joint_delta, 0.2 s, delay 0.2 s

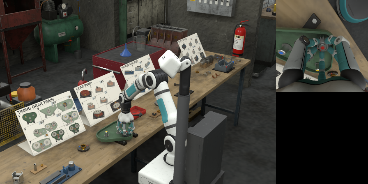R joints 20 27 104 0 49 -102, 556 -175 58, 0 0 -100, 14 99 0, 32, tips 0 -25 147, 25 -8 147, 14 20 147, -13 18 146, -21 -7 147. Torso joints 627. Base. Camera -710 1381 1247, 55 -73 -41, -80 -60 0

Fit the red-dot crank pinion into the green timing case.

R501503502502496497523t500487499i511496499m507509499r493510501l488496500
